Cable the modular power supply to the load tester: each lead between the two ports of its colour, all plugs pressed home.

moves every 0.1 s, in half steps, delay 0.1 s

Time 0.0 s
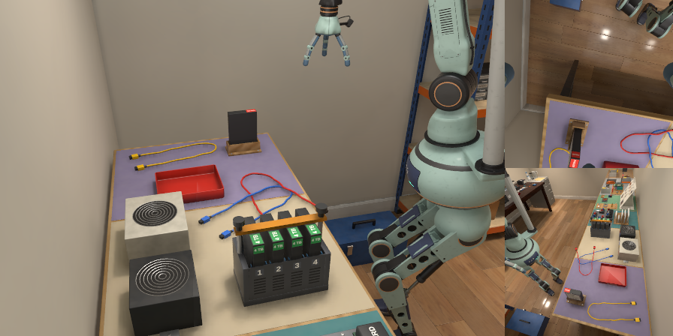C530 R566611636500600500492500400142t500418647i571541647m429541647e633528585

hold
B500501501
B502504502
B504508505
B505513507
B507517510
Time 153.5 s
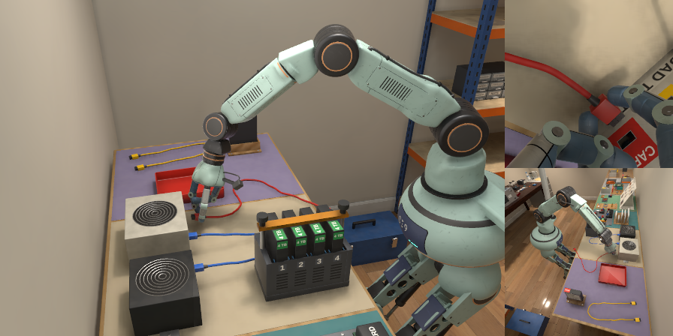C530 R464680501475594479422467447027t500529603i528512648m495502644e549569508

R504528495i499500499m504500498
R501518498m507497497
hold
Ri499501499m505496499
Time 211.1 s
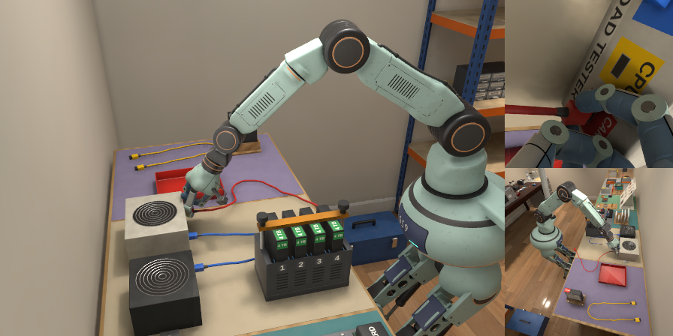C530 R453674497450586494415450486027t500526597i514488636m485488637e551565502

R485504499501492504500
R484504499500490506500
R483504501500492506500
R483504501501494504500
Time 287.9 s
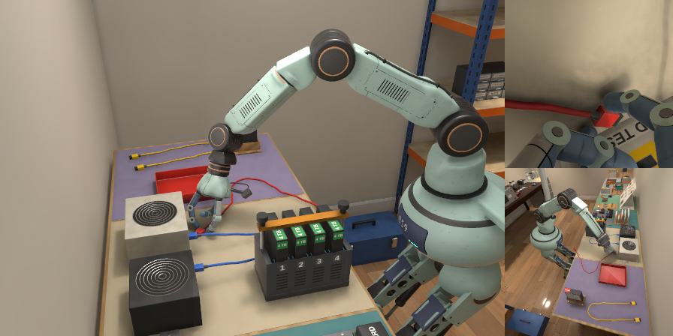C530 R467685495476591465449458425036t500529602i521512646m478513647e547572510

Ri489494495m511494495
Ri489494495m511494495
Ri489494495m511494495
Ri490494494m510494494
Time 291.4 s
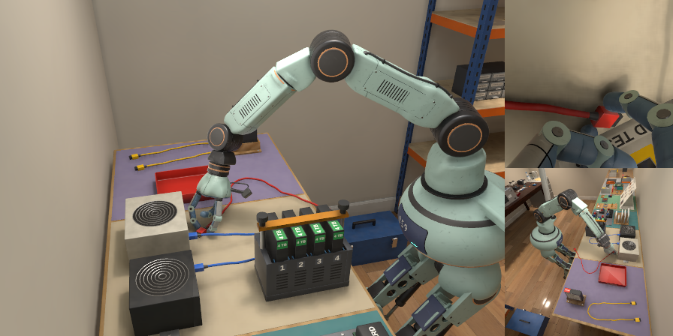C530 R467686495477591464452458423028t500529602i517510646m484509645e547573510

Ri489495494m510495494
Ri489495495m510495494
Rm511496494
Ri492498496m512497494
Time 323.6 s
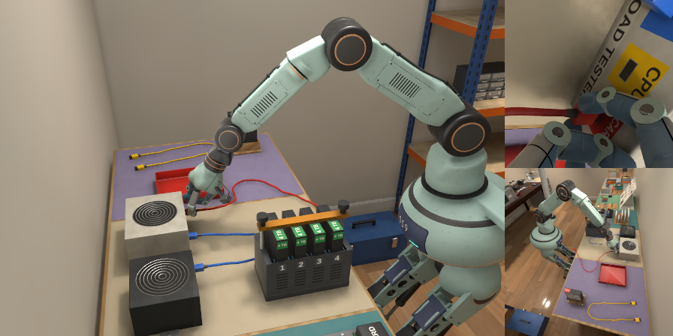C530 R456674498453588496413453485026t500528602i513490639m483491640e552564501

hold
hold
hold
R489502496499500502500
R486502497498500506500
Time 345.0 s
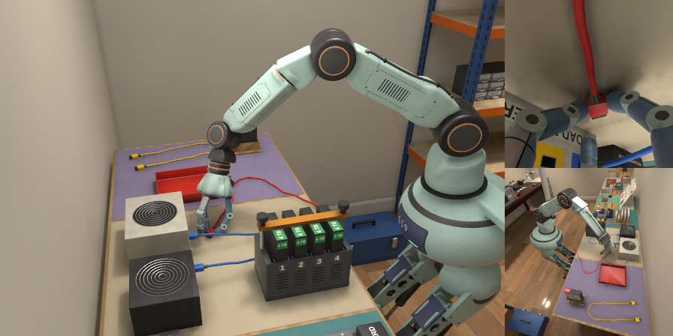C530 R469681490480589459560477423033t500492646i522514650m465520647e548570509

R516482533500528500500t500504499i493495497
R520488540500534500500
R520494540500534500500
R518496534500526500500
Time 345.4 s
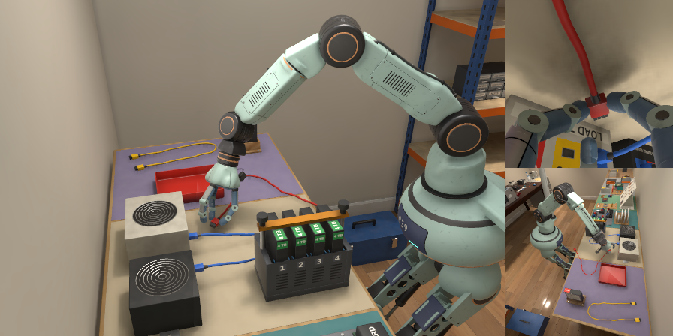C530 R473678498471589464540477411033t500492647i522515649m465520647e553563511

R515498526501518498500
R508500515
R503500505500502500500
hold
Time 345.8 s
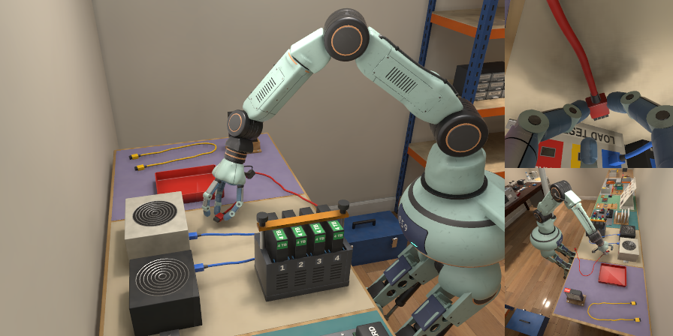C530 R475678502469589467532477408033t500492647i522515649m465520647e555561512

hold
R498502499t500505498
R498506499t500507497
Rt500508497
R500502500t500508497
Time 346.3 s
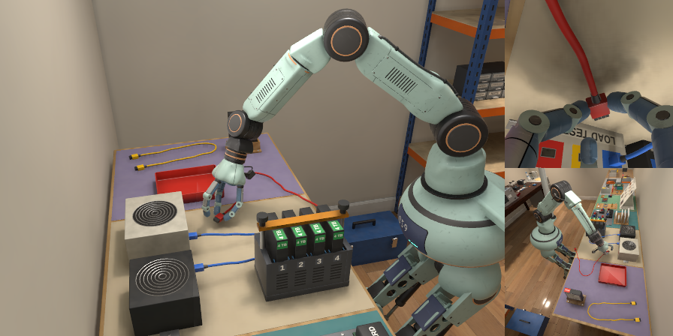C530 R475679502469589467532477408033t500494647i522516649m465520647e554562512

Ri492493497
hold
Rt500507497i493493497
Ri490491499
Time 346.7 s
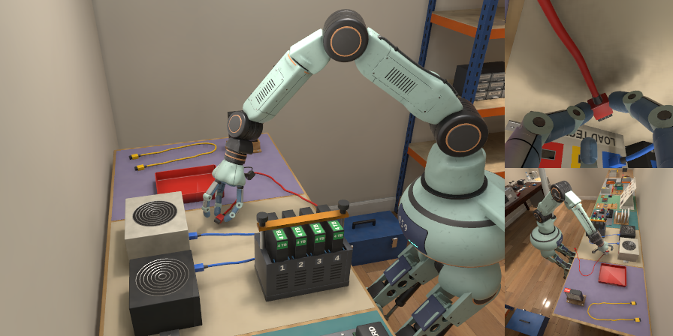C530 R475679502469589467532477408032t500496646i523516650m465520647e554562512

Rt500506497
Rt500504498i488491498
Ri487491496
hold
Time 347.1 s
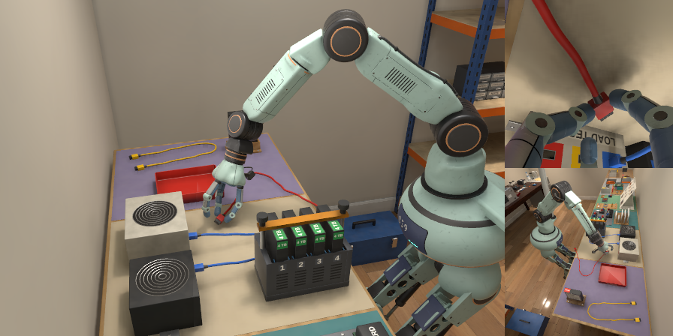C530 R475679502469589467532477408032t500498646i524516652m465520647e554562512

hold
hold
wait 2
R500506500
R500512500
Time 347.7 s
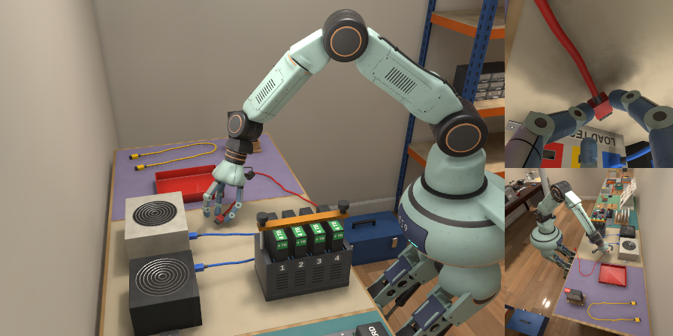C530 R475679502469589467532477408032t500497646i524516652m465520647e554562512

R500514500
R500512500
hold
hold
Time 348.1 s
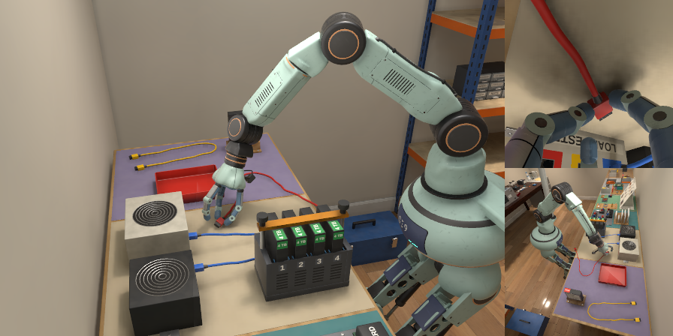C530 R475682502469589467532477408032t500497646i524516652m465520647e553563512

hold
Rt500493500i499500500
Rt500490500i499500500
Rt500489500i499500500
Ri501500500
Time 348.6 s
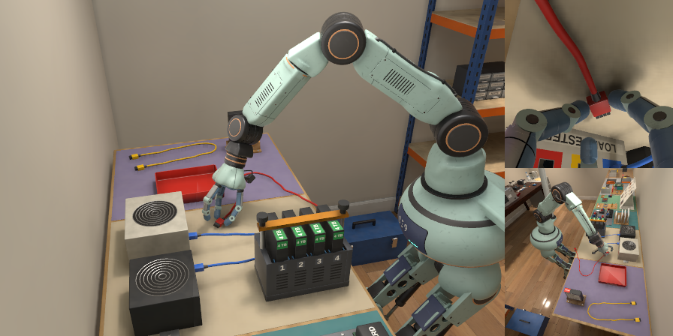C530 R475682502469589467532477408037t500489646i523516652m465520647e553563512

Rt500500501i501500500
hold
Rt500503500
hold
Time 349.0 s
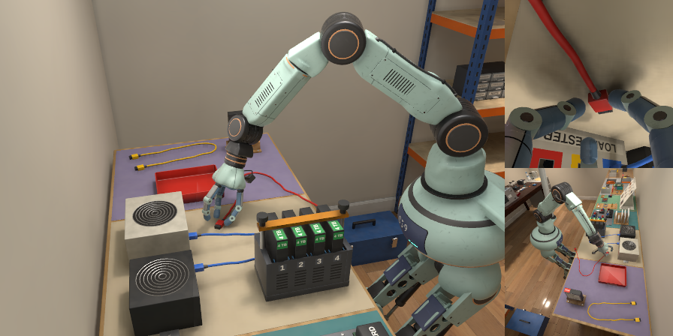C530 R475682502469589467532477408038t500489647i524516652m465520647e553563512

hold
Rt500488499i505501498m482510500
hold
Rt500486500i504500498m482510500
Rt500491501i499498497m482510497
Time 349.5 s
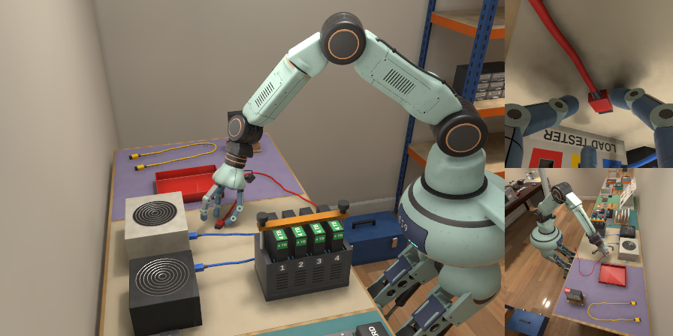C530 R475682502469589467532477408060t500477646i528517650m449529647e553563512

Ri497498497m482510496
Rm482510495
Ri498499499m483510493
Rm483510492
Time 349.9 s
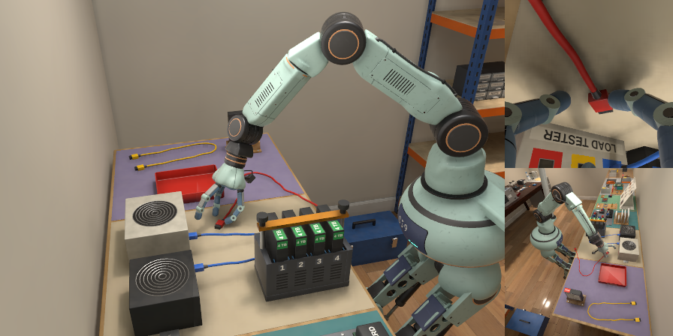C530 R475682502469589467532477408076t500472647i525515647m429540643e553563512

Rm486508493
Rm490506495
Rm492505496
Rm493504496
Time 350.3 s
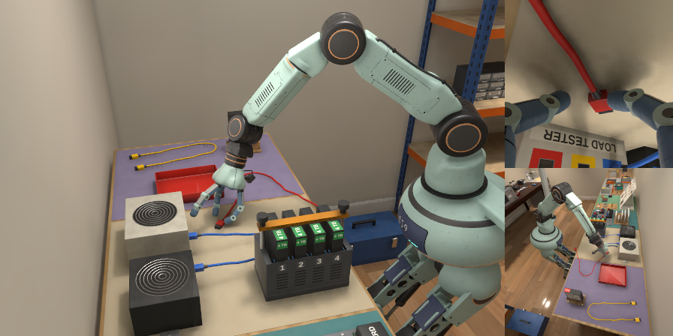C530 R475682502469589467532477408087t500472647i524514647m414549636e553563512

R501500498500498500500m494504496
R502502494500488500500m494504495
R501504492500478500500m494504496
R499504489500470500500m495503496
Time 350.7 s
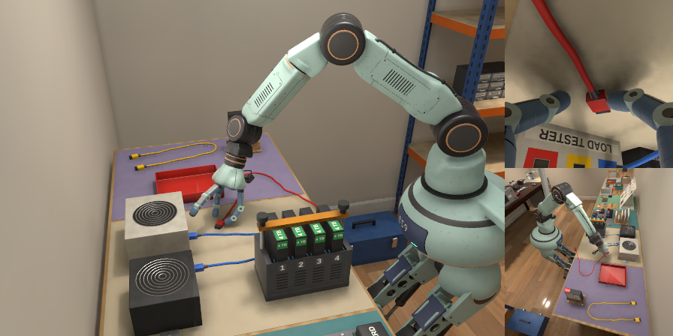C530 R475682501472589464540477411094t500472647i524514647m406554630e552564512

R499502489500468500500m496502497
R501502490500470500500m498501498
R501502490500474500500
hold
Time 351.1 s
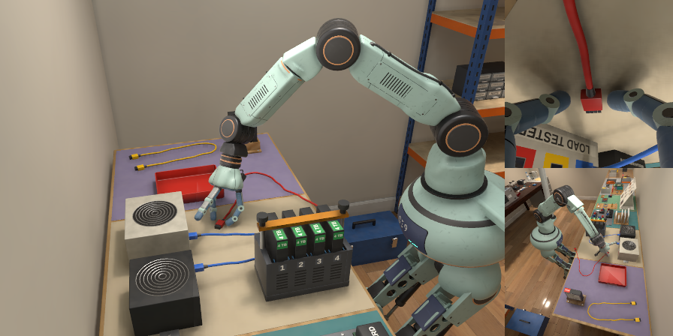C530 R475682498480589459559477423097t500472647i524514647m402556627e550568513

R501502498500496500500
hold
hold
Rt500505500i495497500
hold
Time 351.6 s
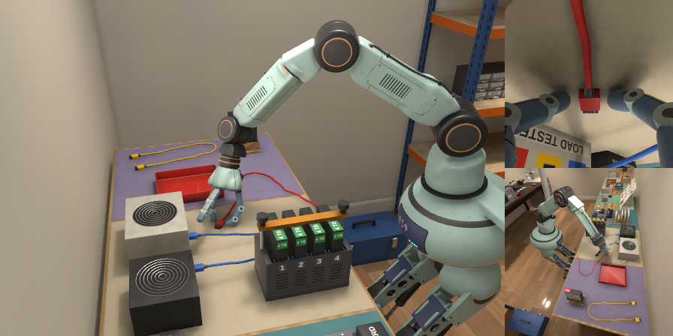C530 R475683498481589459560478424096t500472647i524514647m402556627e550568513

hold
Rt500502500
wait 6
R502502501
R503504503
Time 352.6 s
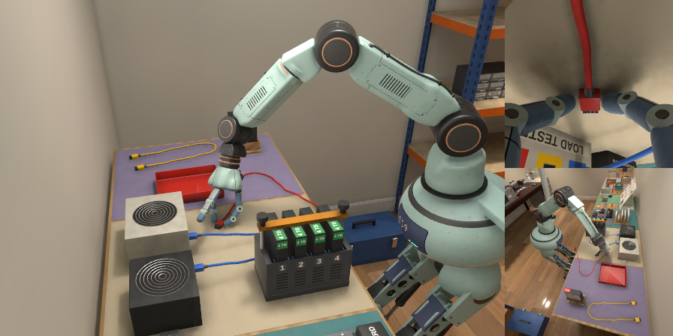C530 R475683498481589459560478424090t500477647i519511647m402556627e550568513

hold
R502502501
hold
R500500500
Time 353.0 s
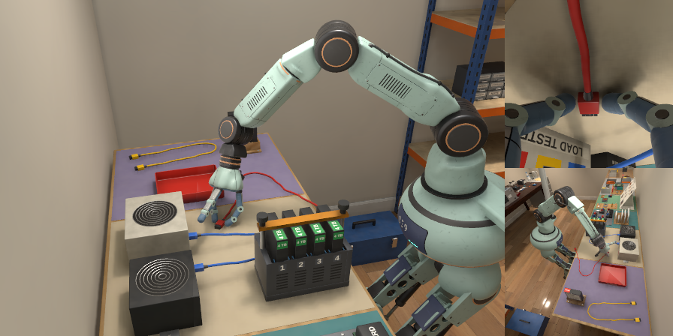C530 R476683499481589459560478424089t500477647i519511647m402556627e550568513

hold
Rt500508500i495497501
Ri489494495
Ri489494495
Rt500505499i490493495
Rt500507497i491491494
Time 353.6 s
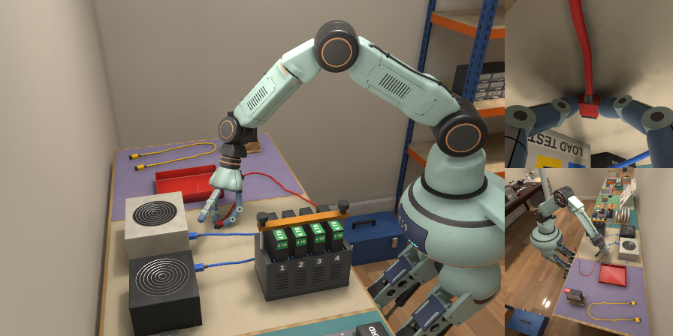C530 R476683499481589459560478424083t500482648i513510645m402556627e550568513

Rt500510496i492490495
Rt500513494i493490494
Rt500514493
Rt500516492
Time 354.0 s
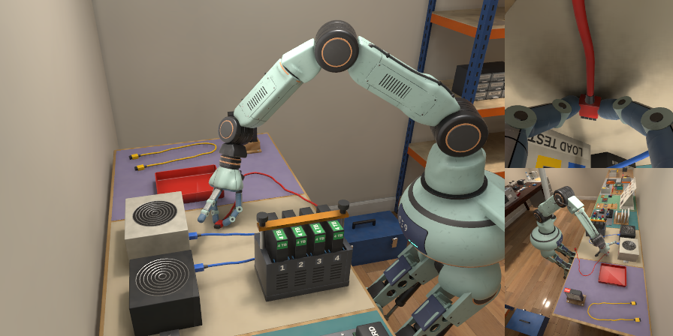C530 R476683499481589459560478424081t500484647i513511645m402556627e550568513

hold
hold
R500498500t500497502
R500496500t500495503
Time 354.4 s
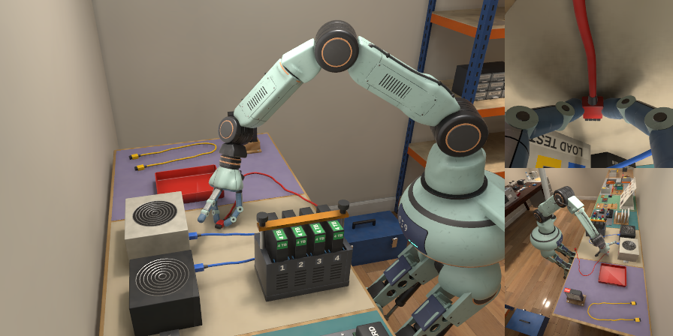C530 R476683499481589459560477424081t500486646i515513646m402556627e550568513

R500496500t500494504
R500496500t500500501
Rt500508497
Rt500515492
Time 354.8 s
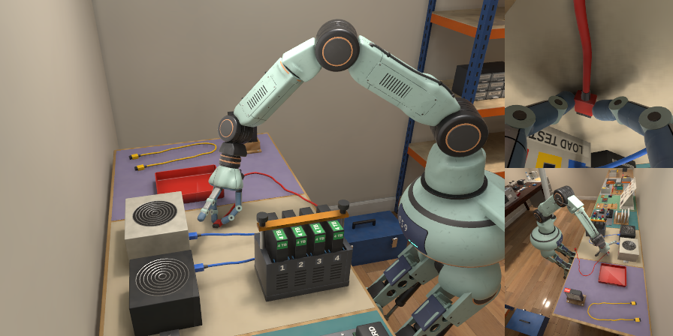C530 R476682499481589459560478424083t500477650i510507643m402556627e550567513

hold
Rt500508496
Rt500509497
Rt500511496i491492499
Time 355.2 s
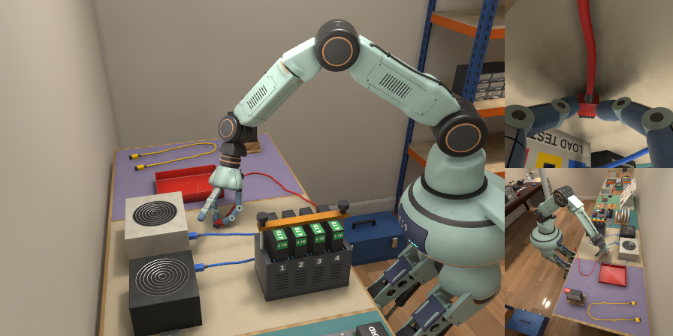C530 R476682499481589459560477424081t500481647i511509644m402556627e550567513

Rt500514495i482487488
Rt500516494
Ri483485486
Rt500511496
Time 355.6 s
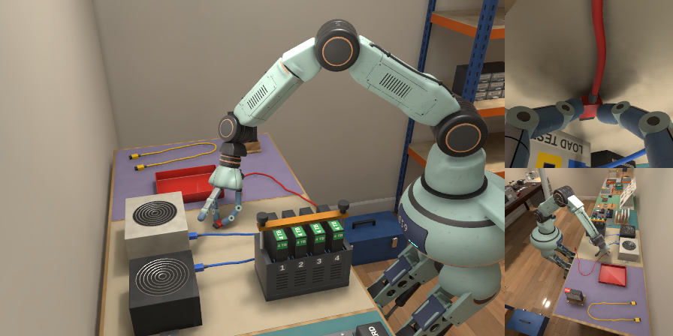C530 R476682499481589459560477424078t500487646i507514645m402556627e550567513

Rt500508497
Rt500505497
hold
hold
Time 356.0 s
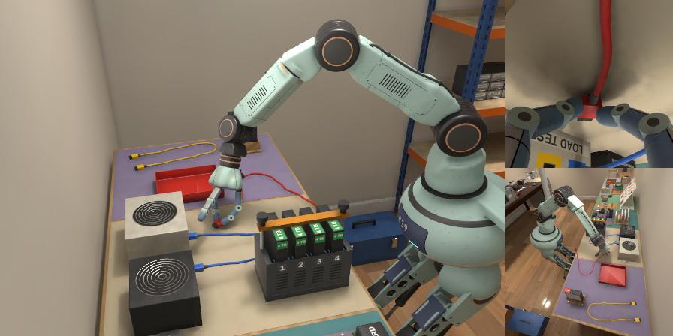C530 R476682499481589459560478424079t500484647i504512643m402556627e550567513

hold
hold
hold
hold
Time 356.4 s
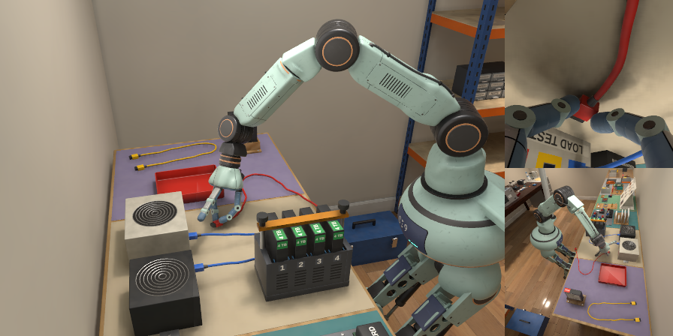C530 R476682499481589459560478424079t500481648i498511640m402556627e550567513

hold
hold
R500502500t500495502
R500504500
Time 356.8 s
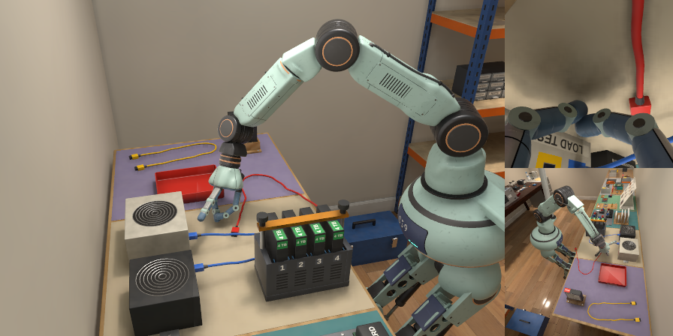C530 R476682499481589459560478424071t500489645i494498633m402556627e550568513

R500504500
hold
hold
hold
Rt500489500i509505510
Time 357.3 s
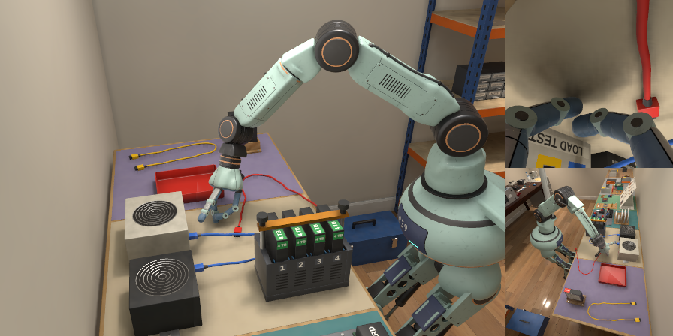C530 R476683499481589459560477424075t500484647i493496632m402556627e550568513

Rt500490500i520512513
Ri519511511
Ri517510506
Ri515509503
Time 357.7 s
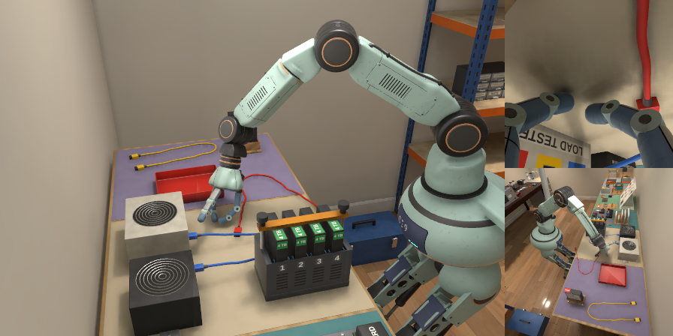C530 R476683499481589459560477424084t500475647i510506644m402556627e550568513

Rt500499500
hold
hold
hold
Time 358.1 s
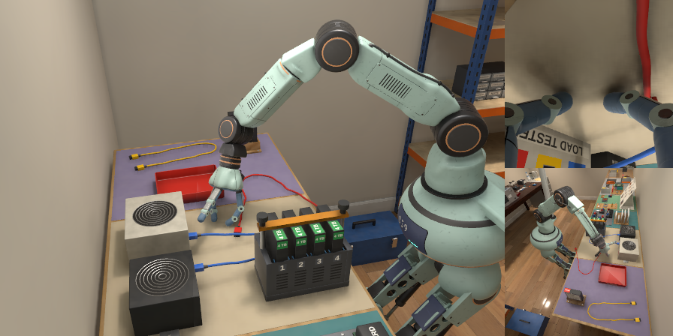C530 R476683499481589459560478424094t500474647i522513647m402556627e550568513

R506472500503498499500
R515448499506496496500
R537450496510496495500
R554468495509496497500
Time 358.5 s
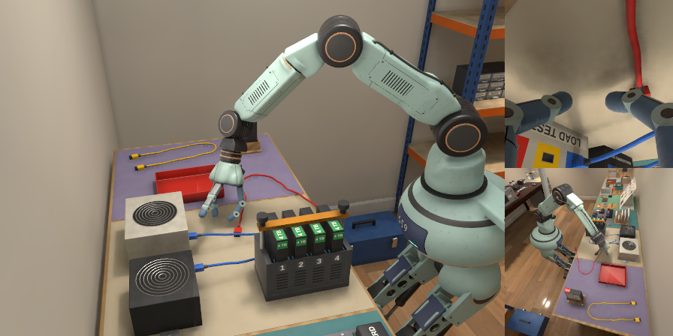C530 R479676499483591461561479424094t500474647i523513647m402556627e555561511

R552482496507498498500
R539492498503498497500
R519498500
R506500500501500498500
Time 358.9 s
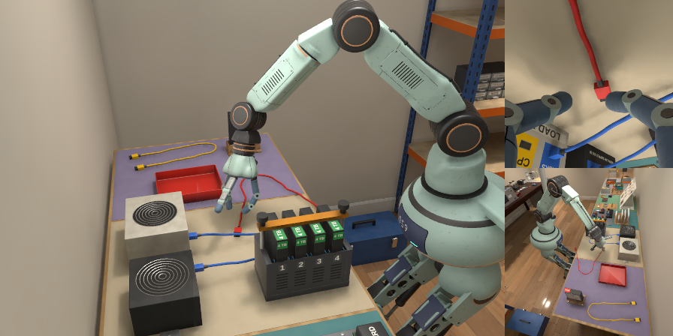C530 R489673498485592465562481424094t500474647i523513647m402556627e560555510

hold
hold
hold
hold
R501500498 B500498500
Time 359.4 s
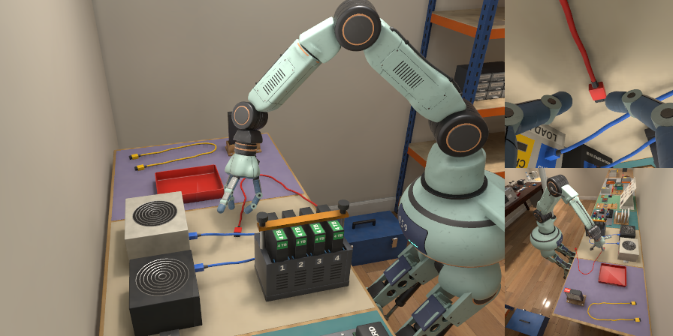C530 R489673498485593465562481424094t500474647i523513647m402556627e560555510

R502500494 B500497500
R500500494 B500497500
R501500492 B500496500
R502500488 B500495500
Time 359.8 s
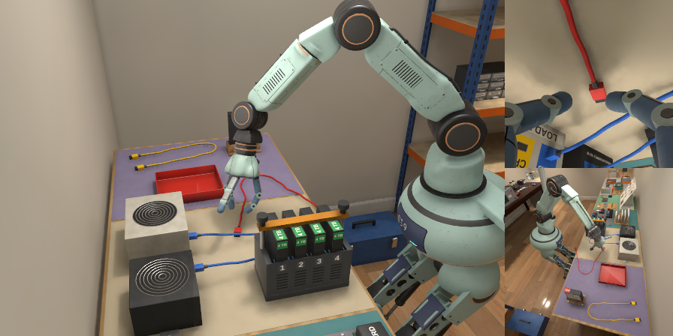C530 R489673498485593465562481424094t500474647i523513647m402556627e560555511

R502500488 B499494500
R503500486 B499493500
R503500484 B500492500
R504500482 B500491500
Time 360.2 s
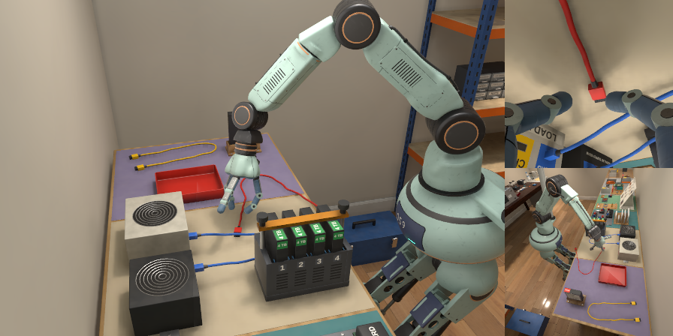C530 R489672498485593465562481424094t500474647i523513647m402556627e560554512

R502500482 B500491500
R503500480 B500490499
R504500476 B499489499
R503500478 B499489500
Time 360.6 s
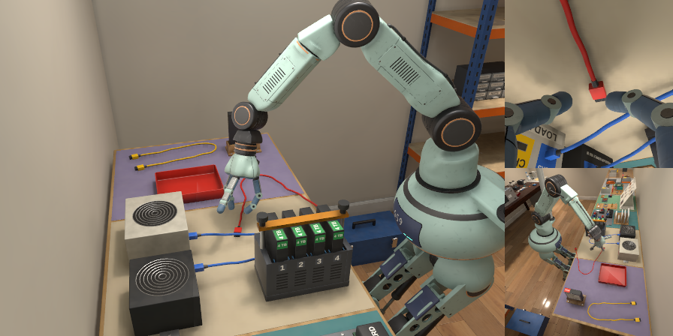C530 R489673498485593465562481424094t500474647i523513647m402556627e559554514

R506500477 B499488500
R504500474 B500487500
R504500474 B500486500
R505500472 B500486500
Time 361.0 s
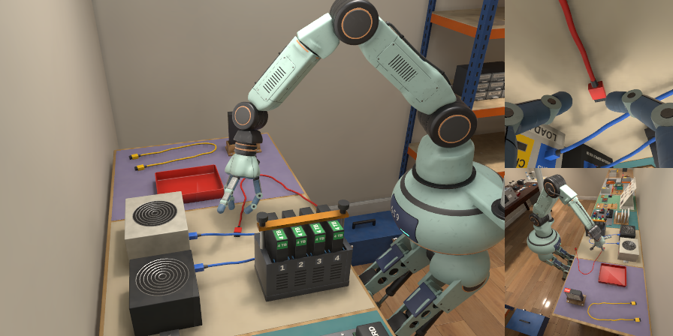C530 R489673498485593465562481424094t500474647i523513647m402556627e559553518

R506500470 B499486500
R504500470 B499485500
R504500468 B499484500
R504500468 B499484500
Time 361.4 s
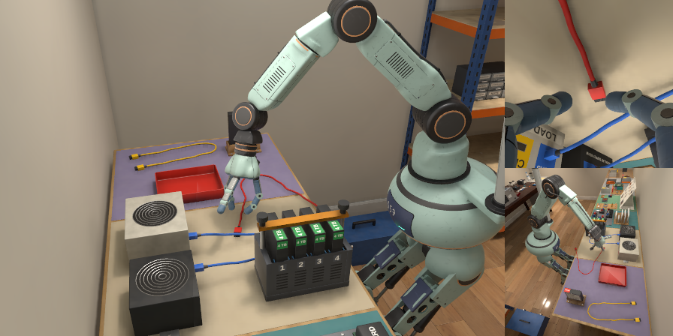C530 R489673497485593465562481424094t500474647i523513647m402556627e559553521

R504500468 B499484499
R507500466 B500483499
R507500466 B500483500
R504500468 B499483500
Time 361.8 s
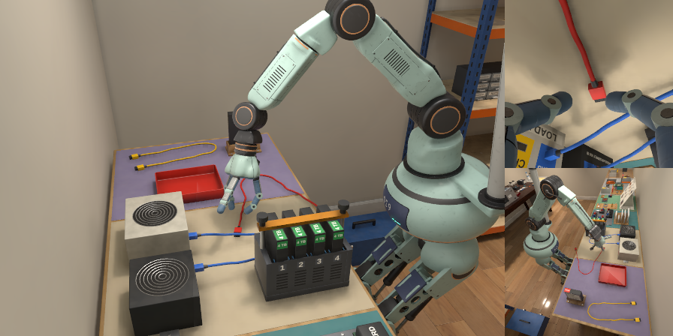C530 R489673498485593465562481424094t500474647i523513647m402556627e558552525

R505500466 B499483500
R508498465 B499483500
R505500466 B499483500
R505500466 B500483499
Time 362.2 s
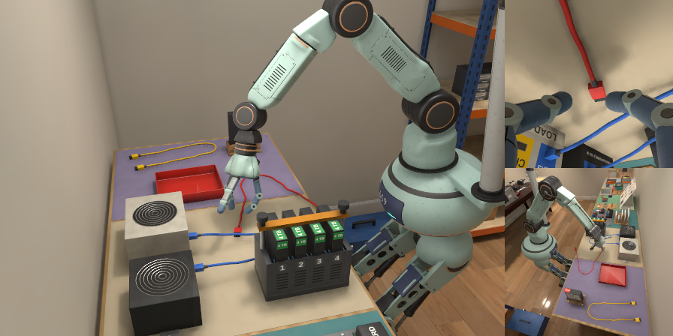C530 R489673498485593465562481424094t500474647i523513647m402556627e557552529

R505500466 B500483499
R505500466 B499483500
R505500466 B499483500
R507500465 B499483500
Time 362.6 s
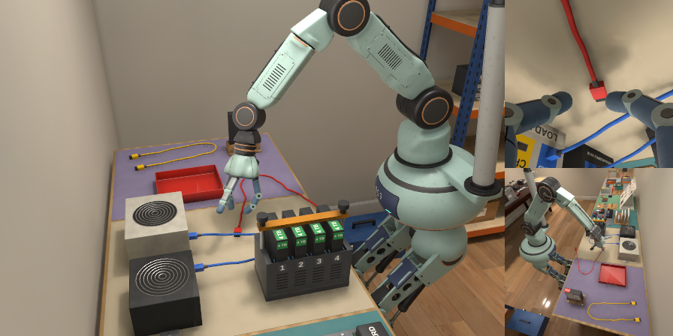C530 R489672497485593465562481424094t500474647i523513647m402556627e557552533

R504500468 B499484500
R504500468 B500484500
R506500468 B500484500
R506500470 B499485500
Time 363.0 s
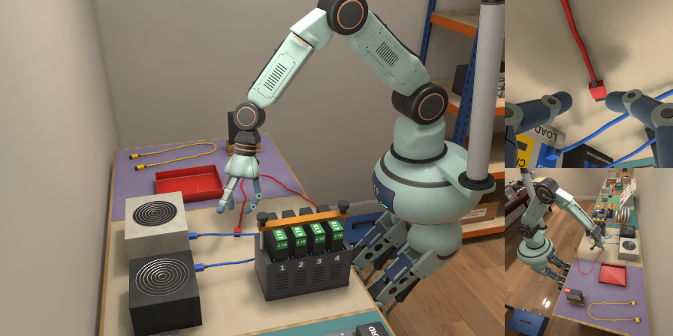C530 R489673497485593465562481424094t500474647i523513647m402556627e556552537

R505500472 B499486500
R505500472 B499486499
R503500472 B500486499
R502498475 B500487500
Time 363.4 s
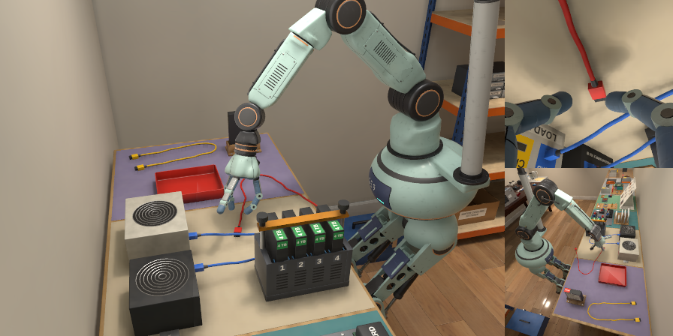C530 R489673498485593466562481423094t500474647i523513647m402556627e555553541

R504500474 B500488500
R506500477 B499489500
R503500478 B499489500
R502500480 B499490500
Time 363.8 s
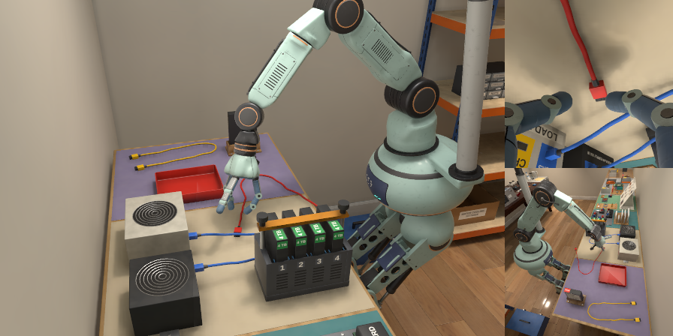C530 R489672498485593466562481424094t500474647i523513647m402556627e555553543

R504500480 B500491500
R504500482 B500491500
R501500484 B500492500
R502500488 B500493500
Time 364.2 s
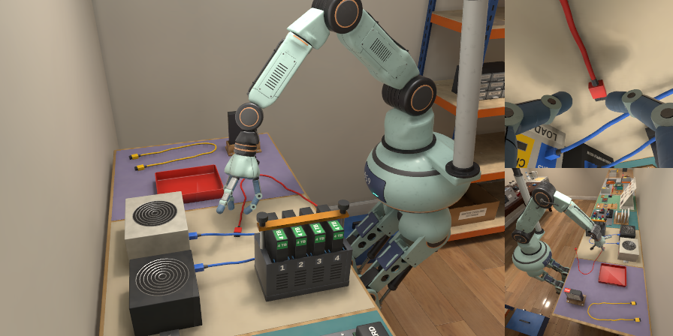C530 R489672498485593466562481424094t500474647i523513647m402556627e554554545

R502500488 B500494500
R502500488 B500495500
R501500492 B499496500
R502500494 B499497500
